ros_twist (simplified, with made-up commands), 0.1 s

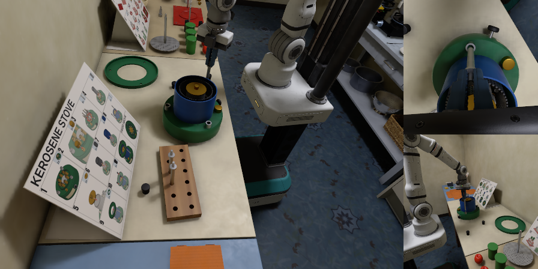R 399 78 222, 0 0 -100, -75 66 0, 6. Base. Camera 683 846 722, -25 -63 -73, -96 23 13

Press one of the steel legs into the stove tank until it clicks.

twist: {linear: {x: 0.000, y: 0.000, z: 0.000}, angular: {x: 0.00, y: 0.00, z: 0.00}}
gripper: {position: 0.000}
cmd_vel: {linear: {x: 0.000, y: 0.000}, angular: {z: 0.00}}
